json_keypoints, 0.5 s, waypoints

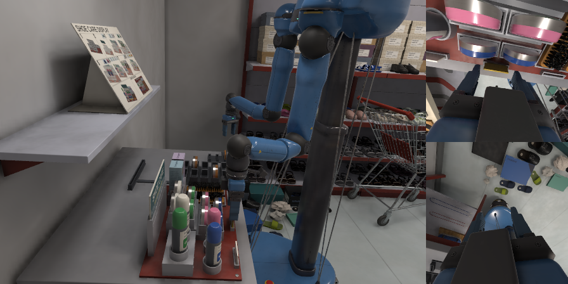R 295 -484 847, 1 0 -100, -79 -62 -1, 59. L 337 429 888, 1 0 -100, 0 -100 0, 72. Base. Camera 435 1236 1421, -2 -94 -35, -100 0 5
{"right": {"points": [293.9, -484.6, 967.0, 326.3, -459.6, 847.4, 263.8, -508.6, 846.6]}, "left": {"points": [335.9, 428.8, 1008.2, 336.8, 382.6, 888.2, 336.6, 475.1, 888.3]}, "base": [0.0, 0.0, 0.000]}

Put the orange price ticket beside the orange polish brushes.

{"right": {"points": [293.9, -484.8, 966.9, 326.4, -459.8, 847.3, 263.8, -508.8, 846.5]}, "left": {"points": [378.2, 347.1, 1073.2, 395.7, 304.7, 951.9, 395.0, 403.0, 957.4]}}
